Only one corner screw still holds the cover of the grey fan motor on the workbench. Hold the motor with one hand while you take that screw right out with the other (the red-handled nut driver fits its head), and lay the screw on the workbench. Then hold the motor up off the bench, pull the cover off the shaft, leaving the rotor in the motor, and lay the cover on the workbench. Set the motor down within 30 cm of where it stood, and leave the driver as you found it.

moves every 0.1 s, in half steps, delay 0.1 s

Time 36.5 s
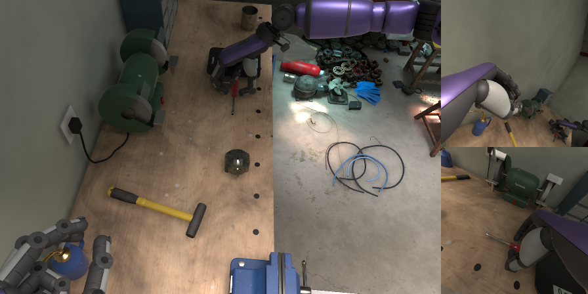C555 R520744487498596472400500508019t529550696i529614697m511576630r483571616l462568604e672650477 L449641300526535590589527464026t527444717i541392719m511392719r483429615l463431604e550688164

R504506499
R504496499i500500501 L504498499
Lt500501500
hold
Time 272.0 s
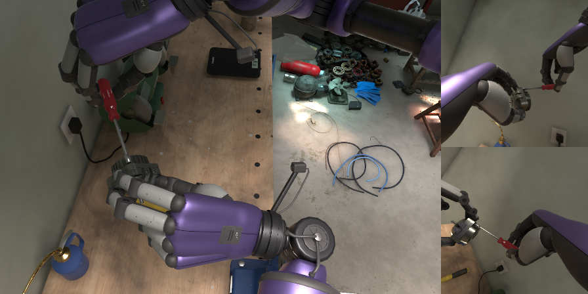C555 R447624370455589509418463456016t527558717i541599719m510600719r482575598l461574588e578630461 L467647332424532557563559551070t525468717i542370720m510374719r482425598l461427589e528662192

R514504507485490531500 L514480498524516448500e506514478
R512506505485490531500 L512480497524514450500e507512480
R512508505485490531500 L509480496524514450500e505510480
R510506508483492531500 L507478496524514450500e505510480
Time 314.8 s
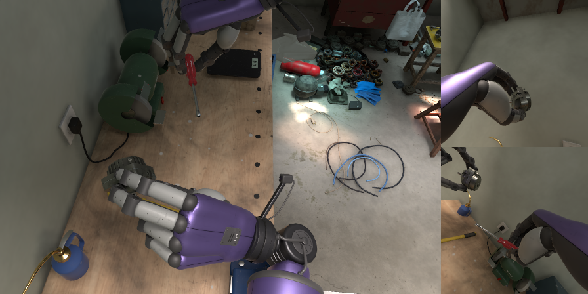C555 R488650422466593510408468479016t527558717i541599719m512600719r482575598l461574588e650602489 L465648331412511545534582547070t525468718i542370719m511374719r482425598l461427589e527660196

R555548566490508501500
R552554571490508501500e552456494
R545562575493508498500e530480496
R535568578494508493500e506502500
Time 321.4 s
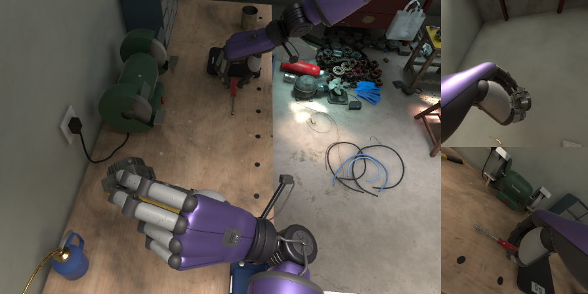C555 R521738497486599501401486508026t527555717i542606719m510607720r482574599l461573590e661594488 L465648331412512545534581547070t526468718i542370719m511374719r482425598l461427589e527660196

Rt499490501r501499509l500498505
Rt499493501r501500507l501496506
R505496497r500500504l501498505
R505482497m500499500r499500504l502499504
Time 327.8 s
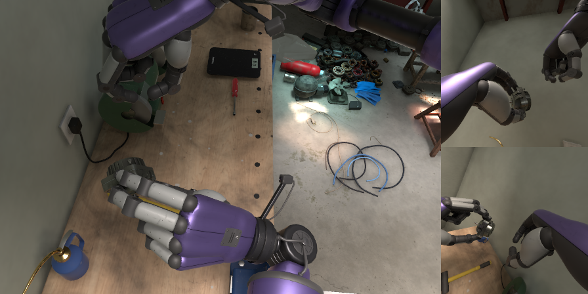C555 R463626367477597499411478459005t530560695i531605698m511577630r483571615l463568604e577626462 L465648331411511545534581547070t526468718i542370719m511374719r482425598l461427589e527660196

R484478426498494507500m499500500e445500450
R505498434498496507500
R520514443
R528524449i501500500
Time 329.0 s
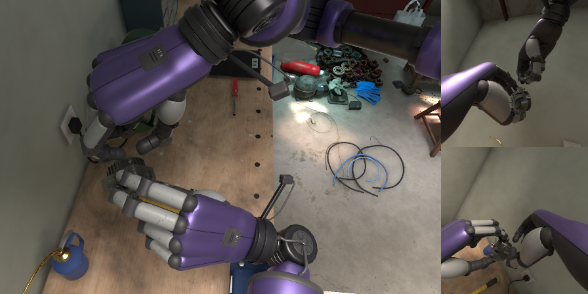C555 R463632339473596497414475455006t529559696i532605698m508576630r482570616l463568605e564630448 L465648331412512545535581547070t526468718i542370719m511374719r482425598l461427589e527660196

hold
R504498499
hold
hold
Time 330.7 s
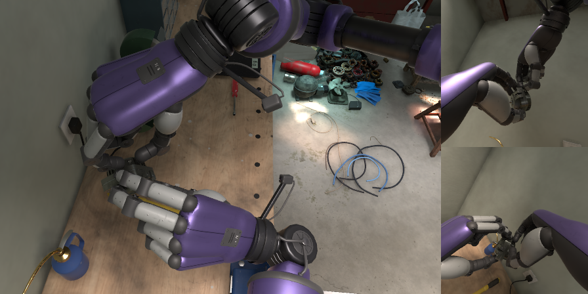C555 R461638338473596497415475455005t529560696i532606698m509576630r482570616l463568605e565633448 L465648330412512545534581547070t526468718i542370719m511374719r482425598l461427589e527660196

hold
Rt500503500
Rt500502500
Rt500502500
Rt500502500i501500500
Rt500503500
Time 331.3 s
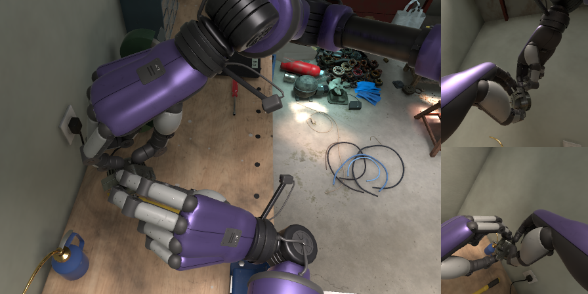C555 R461638338473596497414475455000t529566696i532606698m509576630r482570616l463568605e565633448 L465648330412512545534581547070t526468718i542370719m511374719r482425598l461427589e527660196

Rt500503500m499500500
Rt500503500
Rt500503500
Rt500499499i500499499m500500499r500500499l501500499
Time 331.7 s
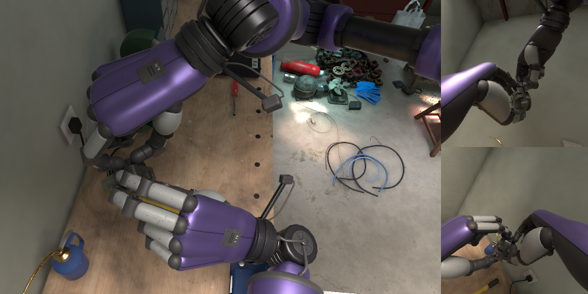C555 R461637338473596497414475455000t530569696i533606698m509576630r482570616l463568605e565633448 L465648330411512545534581547070t526468718i542370719m511374719r482425598l461427589e527660196

Rt500500498i500497498m500500496r500500496l501501497
Ri500497499m500499494r500500495l501501495
Rt500502499i500497499m500500494r500500495l501501496
Ri500499500m500500494r500501495l501501496
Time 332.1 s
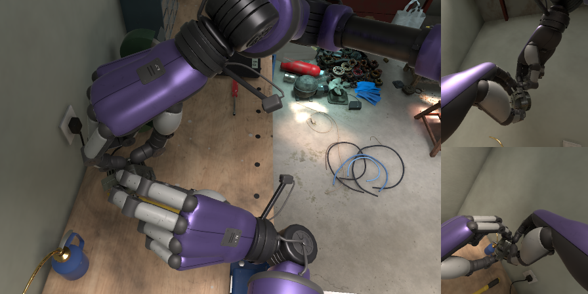C555 R461638338473596497414475455000t530569694i533603696m509576624r482570611l463569600e565633448 L465648331412512545534581547070t526468718i542370719m511374719r482425598l461427589e527660196

Rt500501500m500500495r500501495l501501496
Rm501501496r500501496l500501497
Rr500502498
Rt500501500
Ri499499500
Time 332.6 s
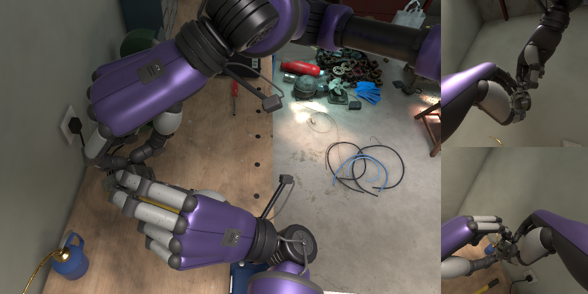C555 R461638338473596497415475455000t530569694i533602696m510577618r483572606l462571596e565633448 L465648330412512545534581547070t526468718i542370719m511374719r482425598l461427589e527660196

hold
Rm501500500
Rt500501500i499499500
hold
Rt500502500
hold
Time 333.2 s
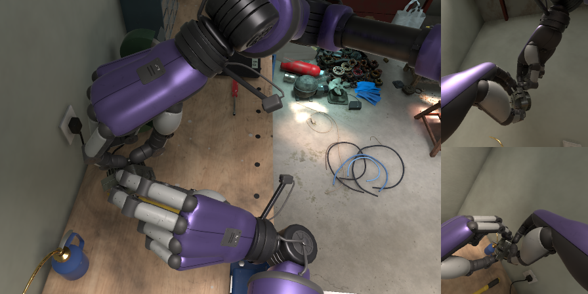C555 R461637338473596497415475455000t530570695i531601697m511577618r483573606l462571596e565633448 L465648330412512545535581547070t526468718i542370719m511374719r482425598l461427589e527660196

Ri500499500
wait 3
Ri500499500
hold
Rt500502499 Lt506449487m499520494
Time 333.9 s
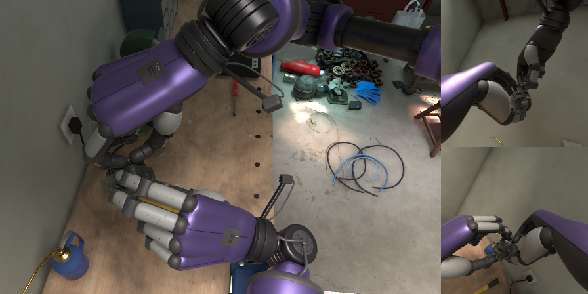C555 R461637338473596497415475455000t529570695i531601697m511577618r483573606l462571596e565633448 L465648330411512545535581547070t526468718i542370719m511374719r482425598l461427589e527660196

hold
hold
Ri500499500
hold
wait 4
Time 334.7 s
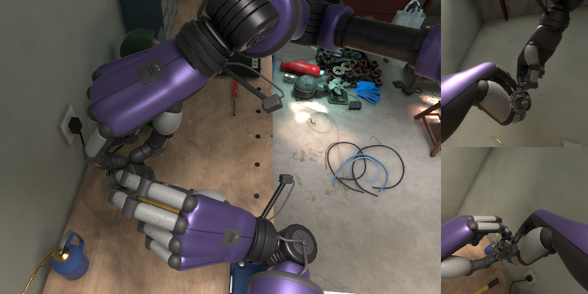C555 R461638338473596497415475455000t529571694i531601697m511577618r483573606l462571596e565633448 L465648330412512545535581547070t525468718i541370719m510374719r482425598l461427589e527660196

hold
hold
Ri500498499
hold
hold
Ri500499500
hold
hold
Rt500502500
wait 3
R502496501 Lt505449487i498527494
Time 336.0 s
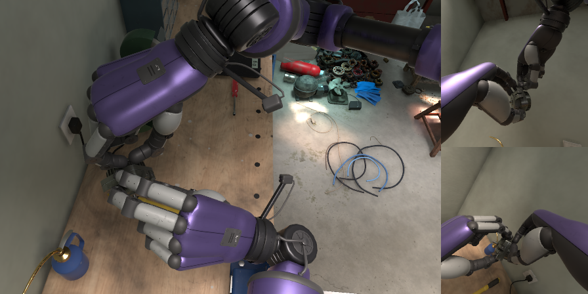C555 R461637338473596497415475455000t529572695i531600697m511577618r483573606l462571596e565633448 L465648330411512545535581547070t525468718i541370719m510374719r482425598l461427589e527660196

R501496504
R500494506
R498494509t500503499i500498499r500500499l501500499
R497494511i500497499m500500498r499501498l501501498
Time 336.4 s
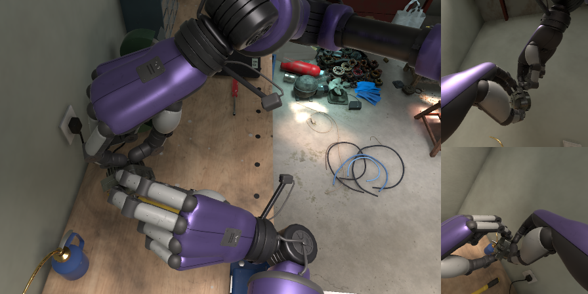C555 R461637339473596497415475455000t529572695i531600697m511577618r483573606l462571596e565633449 L465648330411512545535581547070t524468718i542370719m510374719r482425598l461427589e527660196

R497492513t500504499m500500497r499501497l501501497
R496490516t501504498i501497499m500501496r499501496l500501497
R494490518t501504498i501497499m500501496r500501496l500501497
R496492518t500502500i500498500m500501495r500501496l500501496
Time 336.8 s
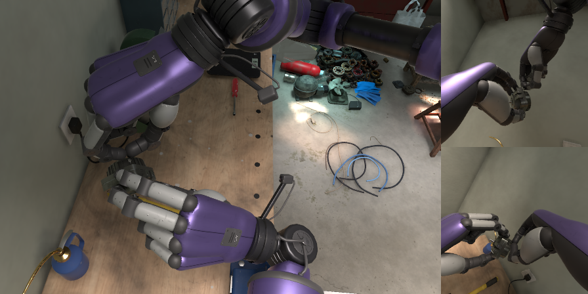C555 R459636342473596497415475455000t530574694i532598696m511577615r482573602l462572593e566633450 L465648331412512545535581547070t524468718i542370719m510374719r482425598l461427589e527660196

R498492515t500499501i499501501m500501498r500502498l501501498
Rt500498502i500498502m500498518r501497516l501496514
R502496501500500500500i500497501
Ri500496500
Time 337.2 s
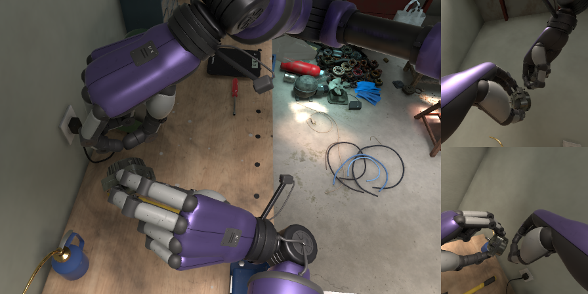C555 R458635345473596497415475455000t530573696i532597698m511576622r483571609l462569599e567632451 L465648331412512545534581547070t524468718i542370719m510374719r482425598l461427589e527660196

Ri500498500 Lt508449487
Rt500502499i500499499r499500500l501500500
Rt500498499i500501499
Rt500491500i499506500
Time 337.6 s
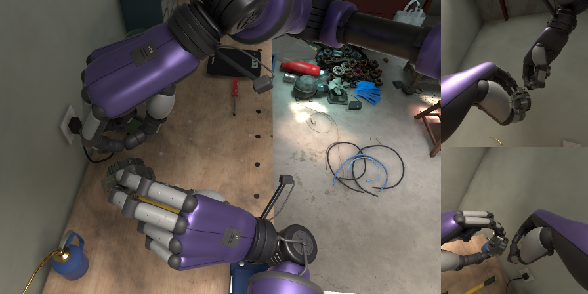C555 R458635345474596497414475455000t530572696i531597698m511576629r483571615l463569604e567632451 L465648331412512545534581547070t525468718i542370719m510374719r482425598l461427589e527660196

Rt500487500i500508500m499500501
Ri500507500
Rt500495500
hold
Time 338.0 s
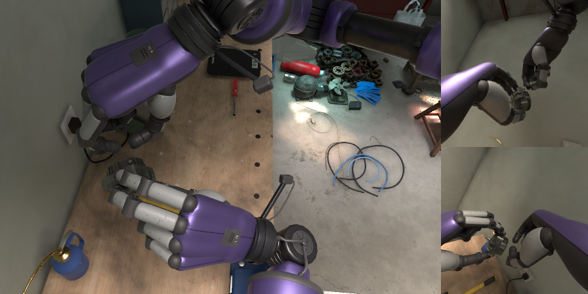C555 R458635345473596497414475455004t529560696i532605698m510576630r483571615l463569604e567632451 L465648331412512545534581547070t525468718i542370719m510374719r482425598l461427589e527660196

hold
R503498497
R508502490498506501500
R512508482498510501500
R515510477498512501500
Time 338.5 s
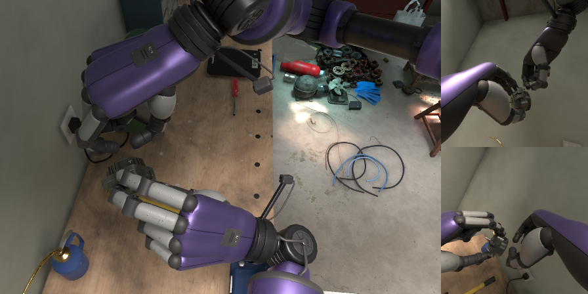C555 R459636344473596496413474457006t529559696i531605698m510576630r483571615l463569604e566633450 L465648331412512545534581547070t525468718i542370719m510374719r482425598l461427589e527660196

R515510479498512499500
R512506482498508499500
R510504485
R509502487500500500500
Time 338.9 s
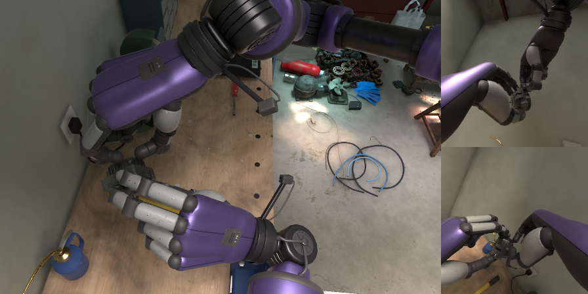C555 R461638340473596496410474464006t529559696i531605698m510576630r483571615l463569604e565635448 L465648331412512545534581547070t525468718i542370719m510374719r482425598l461427589e527660196

R509500487
hold
R505498497
hold
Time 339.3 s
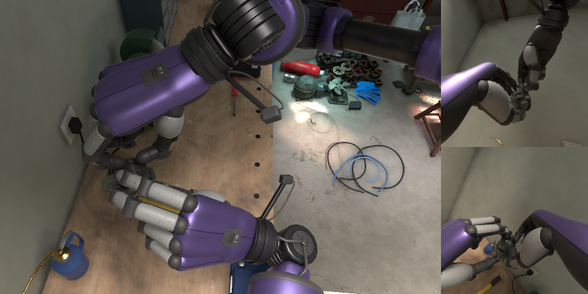C555 R461639338473596497410474464006t529559696i531605698m510576630r483571615l463569604e564635447 L465648330412511545534581547070t525468718i542370719m510374719r482425598l461427589e527660196

hold
R502494501
R501492502
R501492502
hold
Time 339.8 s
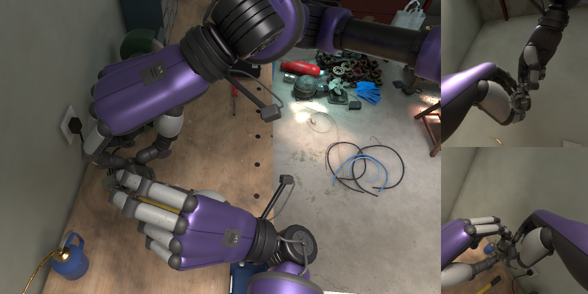C555 R461638339473596496410474464006t529559696i531605698m510576630r483571615l463569604e564635447 L465648330412511545534581547070t525468718i542370719m510374719r482425598l461427589e527660196

hold
Rt500508500i500495500
hold
Ri500495500
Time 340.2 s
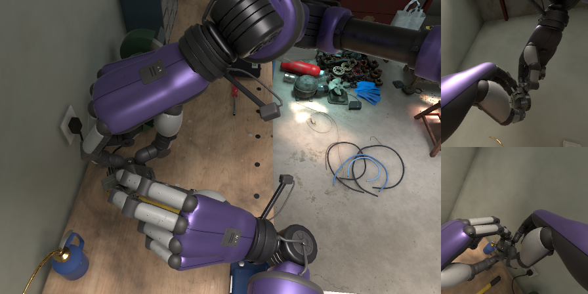C555 R461638339473596496410474464000t529563696i531603698m510576630r483571615l463569604e564635447 L465648331412512545534581547070t525468718i542370719m510374719r482425598l461427589e527660196

Ri501495500 Lt509449487i496527494
Rt500501500i501495500
Rt500502500i501494500
Rt500504500i500495500
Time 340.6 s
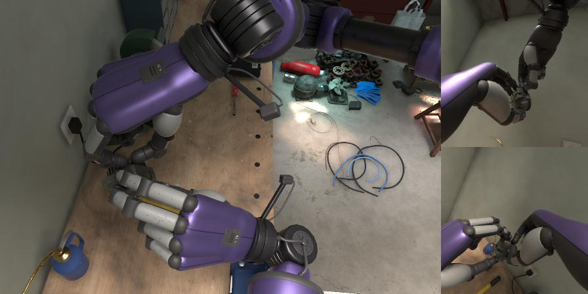C555 R461638339473596496410474464000t529567696i533598698m510576630r483571615l463569604e564635447 L465648330412512545534582547070t526469718i541370719m510375719r482425598l461427589e527660196

Rt500500499i500499499
Rt500502498i500497497m500500498r500500499l500500499
Rt501504497i500495496m501499494r500500495l501500495 Lt506449487m501520494
Rt501505498i500494497r500500495
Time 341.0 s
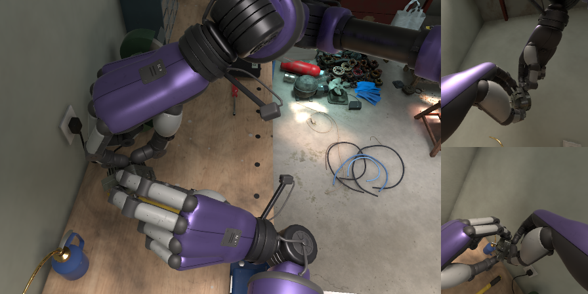C555 R461638339473596496410474464000t529568695i532596698m510576628r483570614l463569603e564635447 L465648331412512545534582546070t526469718i541370719m510375719r482425598l461427589e527660196

Rm500500494r500500495l501501496
Rt500502500i500499500m500500494r500501495l501501496
Rt500501500m500500494r500501495l501501496
Rm500501496r500501496l500501497
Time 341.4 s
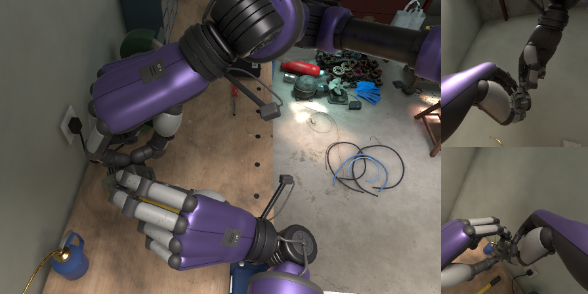C555 R461638339473596496410474464000t530569695i532594697m511575621r483571608l463570598e564635447 L465648330412512545534582546070t526469718i541370719m511375719r482425598l461427589e527660196

Ri500498500r499502498
hold
hold
R502498501t500502499m500501501
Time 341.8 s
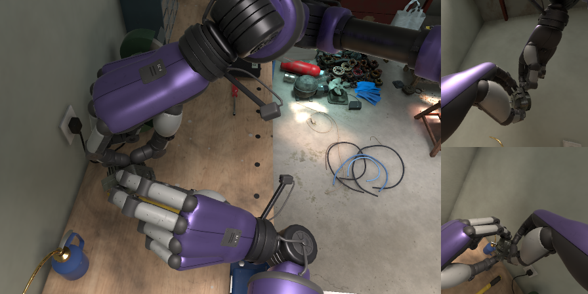C555 R461638339473596496410474464000t530569695i532595697m511576617r483572604l462571595e564635447 L465648331412512545535582546070t526469718i541370719m511375719r482425598l461427589e527660196

R501498502
R499498504
R500498506
R500496508e497498497
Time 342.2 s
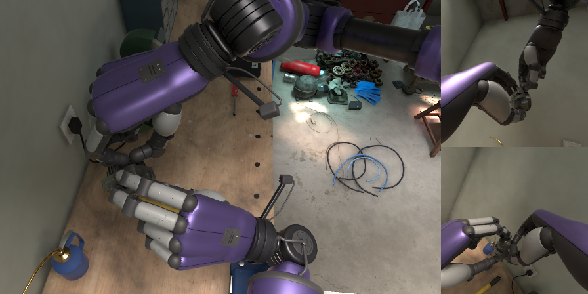C555 R460638340473596497410474464000t530569695i532595697m511577618r482572604l462571595e564635448 L465648331412512545535582546070t526469718i541370719m511374719r482425598l461427589e527660196

R502494506t500502500i500498499
R502492506t500503500i501497499m500500499r500501499l501500499
R502494506t500504499m500501497r500501497l501501498
R500494508t500502499i500497499m500501495r500501496l500501497
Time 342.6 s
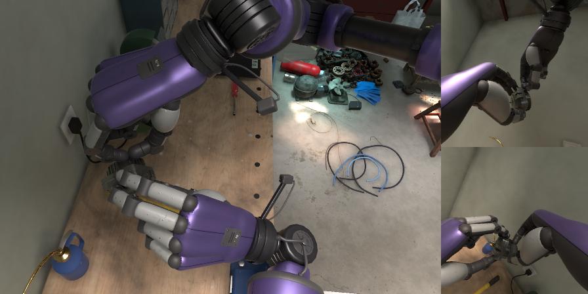C555 R460637341473596496410474464000t530570695i532594697m512577617r483573604l462571594e565633449 L465648330412512545534582547070t526469718i541370719m511374719r482425598l461427589e527660196

R500496508i500498500m500500497
Rm500499500r500501500l501500500
R502496501
hold
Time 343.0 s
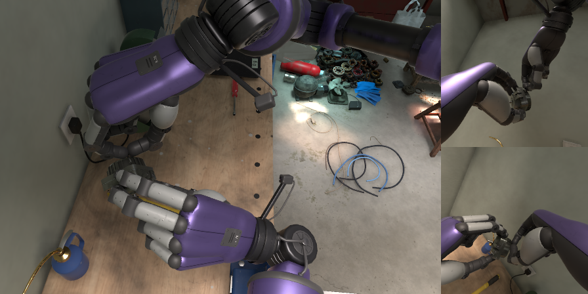C555 R459637343473596496410474464000t529570695i532593698m512577613r483573601l462572592e566633449 L465648331412512545534582547070t526469718i541370719m511374719r482425598l461427589e527660196

Rt500503499i500498499
Rm500501500
hold
hold
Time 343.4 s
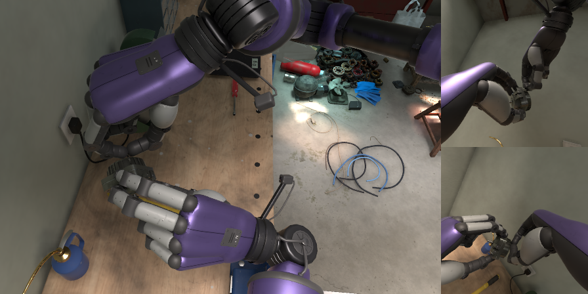C555 R459637343473596496410474464000t529570695i532593698m512578614r483574602l462572593e566633449 L465648331412512545534581547070t526469718i541370719m511374719r482425598l461427589e527660196

R504496499
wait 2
R494486524
R485478552
R489486567r499500499
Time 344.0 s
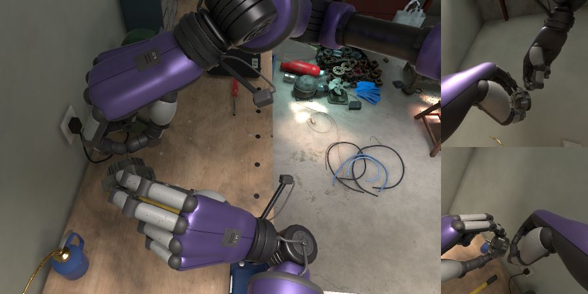C555 R458636346473596497410474464000t529570695i532593698m512578614r483574602l462572593e566633450 L465648330411512545534581547070t526468718i541370719m511374719r482425598l461427589e527660196

R501510568498502499500t500504499i500497499m500500499r499501498l500500499
R519540565497504497500t501505498i501496498m500501498r499501497l500501498 Lt506449486
R534560566497506497500m500501497l500501498
R542574565497506497500t501506497i501495497r500501498l500501498
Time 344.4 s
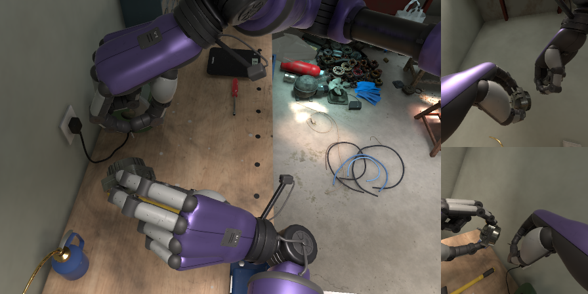C555 R460642362475597496409475466000t529570696i532593698m512579612r482574600l461573591e580635461 L465648330412512545535581547070t526468718i541370719m511374719r482425598l461427589e527660196

R543576567499506496500m500500498r500501498
R543576567498506494500t500505498i500496498e570516537
R540576566498506494500t501506497i501495498e567510534
R541574568498506494500e566506530
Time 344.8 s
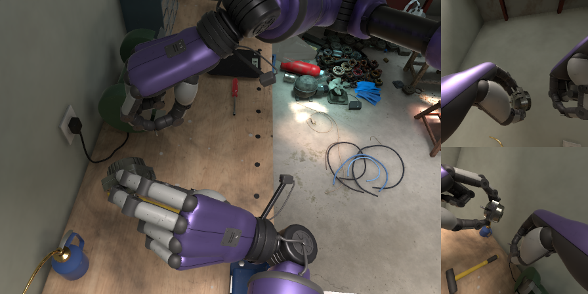C555 R469659376477597495407476471000t529570695i532593698m512579610r482575598l461573589e600637472 L465648330412512545535581547070t526468718i541370719m511374719r482425598l461427589e527660196

R543576567498506494500
R541574568498506494500
R543576567498506492500
R543576567498506492500
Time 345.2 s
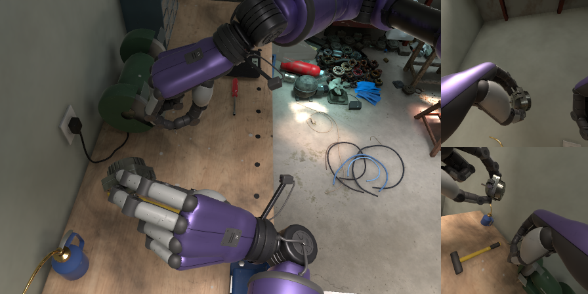C555 R477675390480598494406479475000t529570695i532593698m512579610r482575598l461573589e620634480 L465648331412512545535581547070t526468718i541370719m511374719r482425598l461427589e527660196

R541576568498506492500
R541576570500506494500
R543574569500506494500
R543574567498508494500
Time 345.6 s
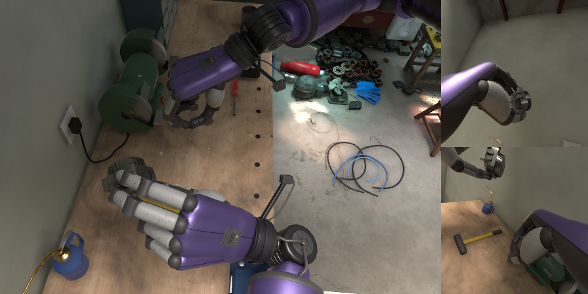C555 R486692404483598493404482478000t529570695i532593698m512579610r482575598l461573589e635626485 L465648331412512545535581547070t526468718i541370719m511374719r482425598l461427589e527660196

R541574568498508494500
R541576570498506494500
R541576568499506496500
R535574561499506496500
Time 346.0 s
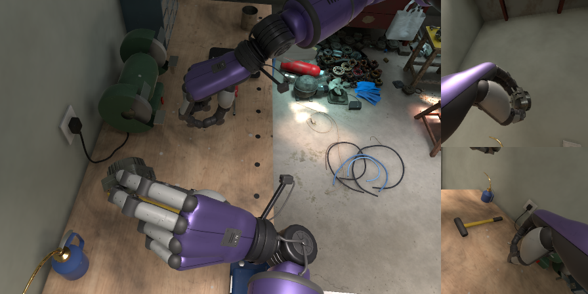C555 R494708418486599492403485483000t529570695i532593698m512579610r482575598l461573589e646616488 L465648331412512545535581547070t526468718i541370719m511374719r482425598l461427589e527660196

R527574555
R517572547
R509572541
R505568534
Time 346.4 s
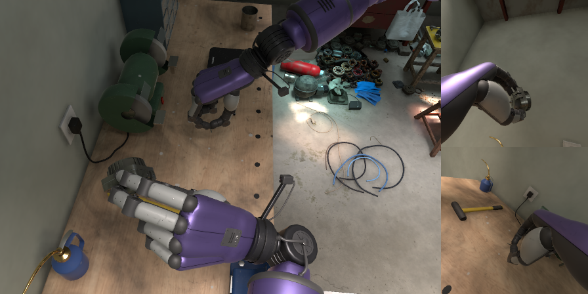C555 R498725429487599491402486484000t529570695i532593698m512579610r482575598l461573589e648616488 L465648331412512545535581547070t526468718i541370719m511374719r482425598l461427589e527660196

R506564530
R505554519
R505544511
R503536503
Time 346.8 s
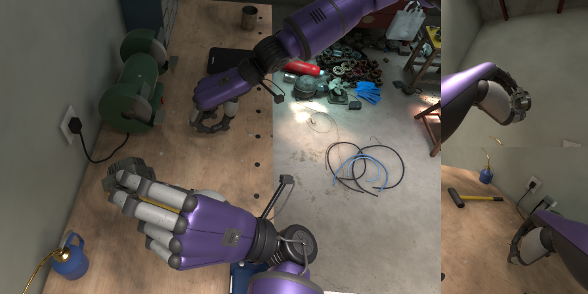C555 R498736433488599491402487484000t529570695i532593698m512579610r482575598l461573589e648620487 L465648331412512545535581547070t526468718i541370719m511374719r482425598l461427589e527660196

R502530499
R503518497
R504504499502502501500i501496499
Ri501496498
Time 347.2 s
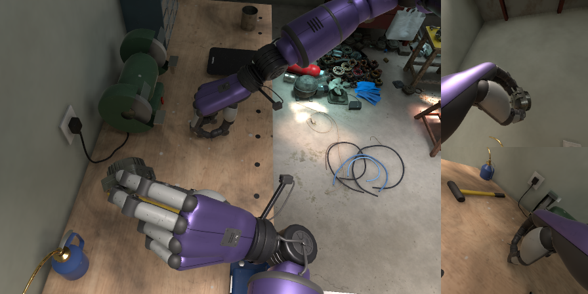C555 R498742433488599491402486484000t529570695i532593698m512579610r482575598l461573589e647624487 L465648331412512545535581547070t526468718i541370719m511374719r482425598l461427589e527660196

Rt501504498i500498499r500501499
R504500501t500503499i499499500m500500501r500500501l501499501
R504504501m500499503r500499502l502499502
R504506499m499499504r500499503l502499503
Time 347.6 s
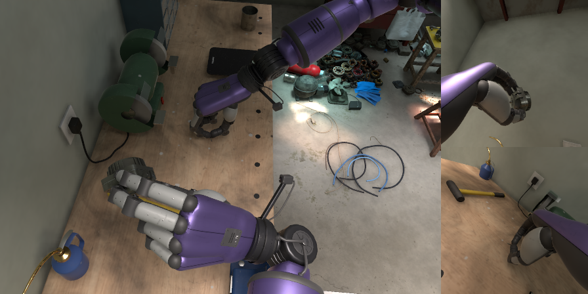C555 R498742434487599492402486484000t529570696i532594698m512578610r483575599l461573590e647624487 L465648331412512545534581547070t526468718i541370719m511374719r482425598l461427589e527660196

R504506499m499499504r500499503
R504506501i500497499l501499502e480530493
R504508501e480530493
R504506501e481532492 Lt505449486i498527494m499520493
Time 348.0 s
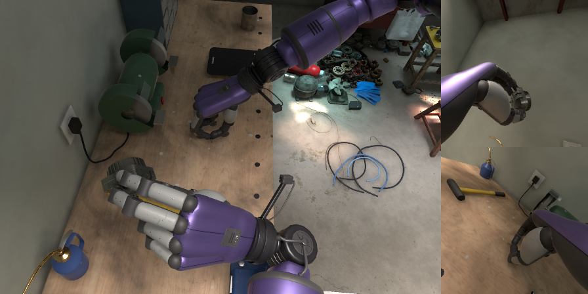C555 R498744434487599492402486484000t528570696i532594698m511577614r483573602l462571593e646625486 L465648331412512545535581547070t526468718i541370719m511374719r482425598l461427589e527660196

R504508499e481532492
R504508501501500502500
R505498497500500500500t501504498 L504496499
R504496499i501496498m500501499r499501498l500501498
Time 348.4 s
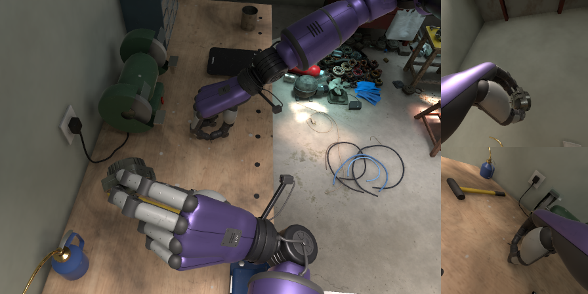C555 R498744433487599492402486484000t528570695i532594698m511577614r483573602l462571593e646625486 L465648330412512545534581547070t524468718i542370719m510374719r482425598l461427589e527660196

Rm500501497r499501497l500501497 L502496499
R504498501t501505498m500501497r500502497l500501497
hold
hold
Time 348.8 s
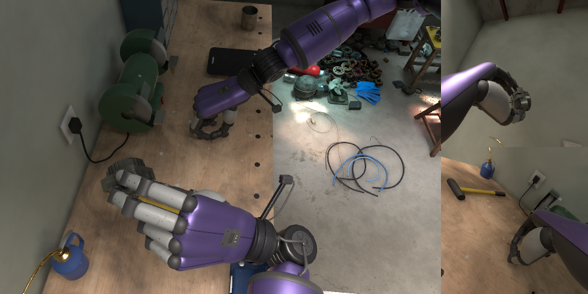C555 R498744433488599492402486484000t529570696i532593698m511578611r482575599l461572590e646626486 L465648330412512545534581547070t524468718i542370719m510374719r482425598l461427589e527660196

Rt501504498i500497499m500501499r500500499
R504498501t500501500i500499500m500501500
R504498501501500502500t500499500i500501500m500500501r500500501
Rt500498500i500502500m500499501r500500501
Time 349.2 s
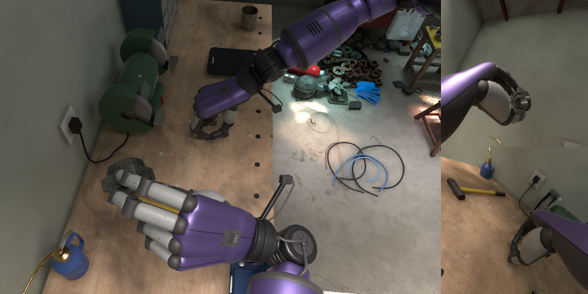C555 R498744433487599492402486484000t529570696i532594698m511579611r483575599l461572590e646625486 L465648330412512545534581547070t524468718i542370719m510374719r482425598l461427589e527660196

Rt500496500i500503500
Rt500495500i499504500 Lt508449487i496527494m500521493
Rt500487500i498511500m500497505r500497505l500499503
Rt501486500i499510500m500496508r499499507l501497509
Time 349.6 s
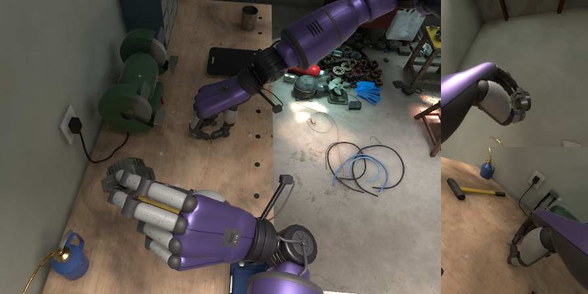C555 R498744433487599492402486484000t529563695i531600698m511577613r483574601l461572591e646625486 L465648330412512545534581547070t525468718i542370719m510374719r482425598l461427589e527660196

Rt501487501i499507500m500499512r499499507l501499507
Rt501492501r500500506l501500503
Rm500502507l501500503
Rt500497501m500500504r500500504
